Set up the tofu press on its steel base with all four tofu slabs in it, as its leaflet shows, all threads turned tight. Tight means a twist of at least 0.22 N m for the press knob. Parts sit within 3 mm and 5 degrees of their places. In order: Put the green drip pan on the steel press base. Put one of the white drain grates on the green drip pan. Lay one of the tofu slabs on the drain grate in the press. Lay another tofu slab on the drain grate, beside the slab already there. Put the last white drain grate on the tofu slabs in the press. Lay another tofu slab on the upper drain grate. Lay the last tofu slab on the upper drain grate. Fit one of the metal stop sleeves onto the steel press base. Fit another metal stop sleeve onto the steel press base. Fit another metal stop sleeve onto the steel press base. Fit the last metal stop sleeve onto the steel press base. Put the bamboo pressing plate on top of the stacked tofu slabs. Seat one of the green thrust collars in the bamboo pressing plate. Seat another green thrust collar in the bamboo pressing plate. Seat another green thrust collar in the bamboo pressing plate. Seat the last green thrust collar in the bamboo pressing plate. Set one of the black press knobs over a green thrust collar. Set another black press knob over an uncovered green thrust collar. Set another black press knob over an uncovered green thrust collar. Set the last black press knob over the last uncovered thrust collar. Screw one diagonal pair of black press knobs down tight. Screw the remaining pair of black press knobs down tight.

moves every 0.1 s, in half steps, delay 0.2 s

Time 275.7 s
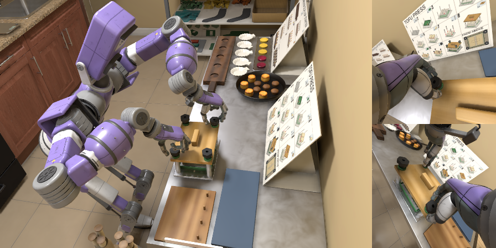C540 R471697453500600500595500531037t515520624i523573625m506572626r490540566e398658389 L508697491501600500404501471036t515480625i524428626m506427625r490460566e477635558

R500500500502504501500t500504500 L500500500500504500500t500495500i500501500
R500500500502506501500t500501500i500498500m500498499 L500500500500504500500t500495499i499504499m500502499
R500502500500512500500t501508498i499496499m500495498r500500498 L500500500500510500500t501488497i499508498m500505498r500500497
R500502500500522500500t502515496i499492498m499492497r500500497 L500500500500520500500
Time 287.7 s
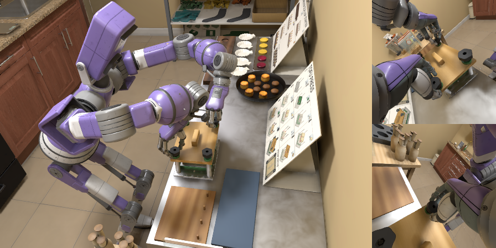C540 R471697453500600499406500465030t507523624i525568625m507569625r490542556e439634421 L508697491500600499539500592043t515482624i523424626m506424625r490460566e484660574

R500500500500414500500t502495500i500506500m500506500r500500502e501490509
R499500502500390500500t505494500i499506500m500505500r500499505
R499498502499392502500t505497501i499505500r500499505
R500498500499432502500t504499501r500499506
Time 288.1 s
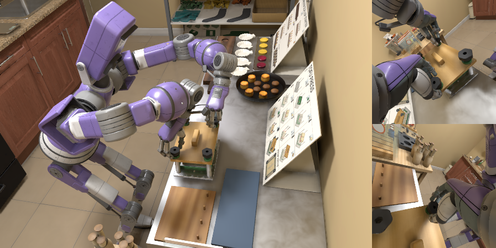C540 R471697453501600500435500424041t510518624i525573625m507575625r490541558e439633422 L508697491500600499539500592043t515482624i523424626m506424625r490460566e484660574

Rt503501500r500499505
Rt502501500
Rr500500502
R500500500500500500500
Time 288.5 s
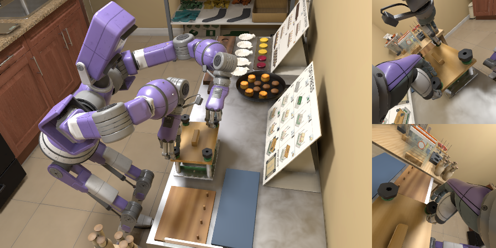C540 R471697453500600499461499408042t514518624i524575625m507576625r490540565e438633421 L508697491500600499539500592043t515482624i523424626m506424625r490460566e484660574

hold
R502498501500498500500 L498496499500496500500
R507478498500484500500e489482502 L491478501500484500500e493476517
R517458496500464500500 L483458504500464500500
R530458494501438498500 L469458509500436500500
R542474493500414500500 L458472509500414500500e462436569
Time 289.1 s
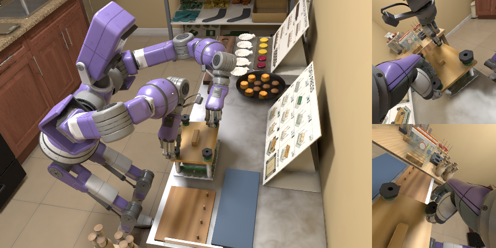C540 R472694453500600499468499405042t515518624i524575625m507576625r490540566e436630421 L507694491500600500532500595043t515482624i523424626m506424625r490460566e482656577

R544488491500408500500 L454488508500410500500e456422558
R543494489500412500500 L454494508499412502500
R543496489501412498500 L456496509499412502500
R542500491501412498500 L458498509499412502500e484462496
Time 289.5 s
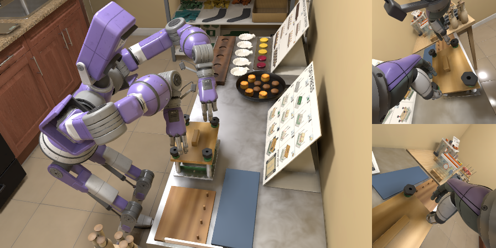C540 R480689451500600500526500403042t515518624i524575625m507576625r490540566e431632414 L499689493501600501474500597043t515482624i523424626m506424625r490460566e474642589

R544500491501408498500e462552442 L456500509499410502500e504492478
R547502490500404500500e465574441 L454500508498404499500e519500452
R550504487500398500500 L452502507500398500500e523494423
R550504487501398498500 L450500506500396500500e517478406
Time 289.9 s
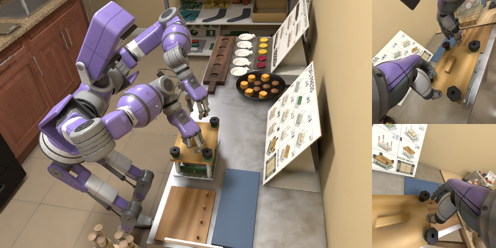C540 R489688450499600500579500438042t515518624i524575625m507576625r490540566e423642403 L490689495500600500422500563043t515482624i523424626m506424625r490460566e473637585

R546502488501410496500 L454500508502408501500e504466407
R529500492501444496500 L472500506502442501500
hold
hold
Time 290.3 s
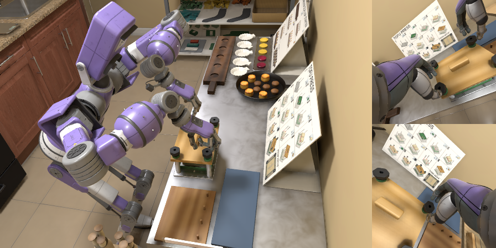C540 R499689447500600499600500500042t515518624i524575625m507576625r490540566e418650397 L480689497501600499400501501043t515482624i523424626m506424625r490460566e475632569

R499502502502500501500
hold
hold
R500514500 L500514500
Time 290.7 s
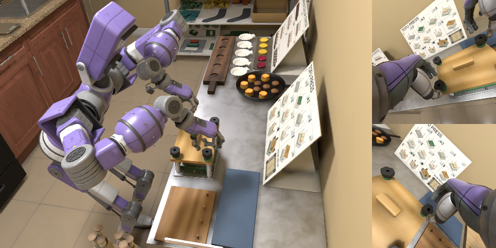C540 R499689447500600499600500505042t515518624i524575625m507576625r490540566e418650397 L480689497500600500400500496043t515482624i523424626m506424625r490460566e475632568

R500528500500502500500 L500528500
R500534500 L500534500
R500530500500502500500t500503500i499497500m500498500 L500530500t500497500i500503500m500503500
R500518500500502500500t500505500i499495500m500495500 L500518500500502500500t500495500i500505500m500505500
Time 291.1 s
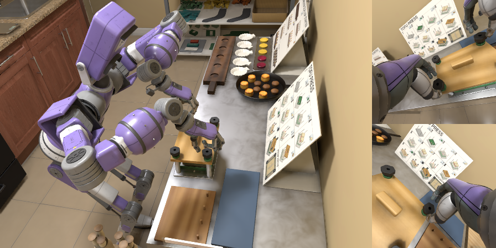C540 R499692447500600500600500504042t515518624i524575625m507576625r490540566e418652397 L480693497500600500400500497043t515482624i523424626m506424625r490460566e476634567

R500506500i500495500 Lt500495500i500505500
Rt500504500i500495500m500495500 L500500500500502500500t500495500i500505500m500505500
R500500500500502500500t500501500i500495500m500495500 Lt500496500i500505500m500505500
R500500500500504500500t501502500i500498500m500499500 L500500500500504500500t500499500i500501500m501500500
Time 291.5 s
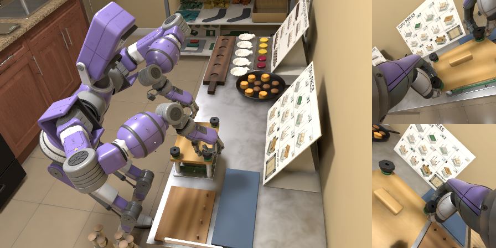C540 R499696447500600500600500503034t515522624i524570625m507571625r490540566e418653396 L480696497500600500400500497033t515477625i523429626m506429625r490460566e477636567

R500500500500508500500t501510498i499496499m500498499r500500498 L500500500500506500500t500493498i500503499m500502499r500500499
R500500500500514500500t502517496i499493498m499495498r500500497 L500500500500514500500t501486496i499507498m500505498r500500497
R500500500500526500500t502518495i499492497m499493497r500500497 L500500500500526500500t501481495i499509498m499508497
R500500500500558500500t502519495i499490497m500492497r500500497 L500500500500558500500t501483495r500500497e500520562
